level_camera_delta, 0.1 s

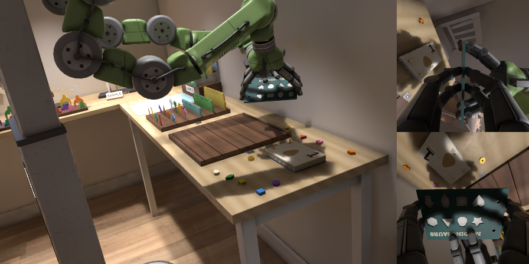R 170 272 1021, 10 91 39, -97 0 26, 126, tips 19 -81 142, 18 82 142, -18 81 142, -18 -82 142. L 181 248 1060, 12 38 -92, -10 -92 -39, 0, tips 18 8 146, 18 -7 147, -18 -8 146, -18 7 146. Base. Camera 454, -5 34 94, 99 16 0

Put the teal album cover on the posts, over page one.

R500500500500500500500t500509503i500482506m500478507r500522507 L500500500500500500500t500497499i500506498m500505498r500495498 B500500500
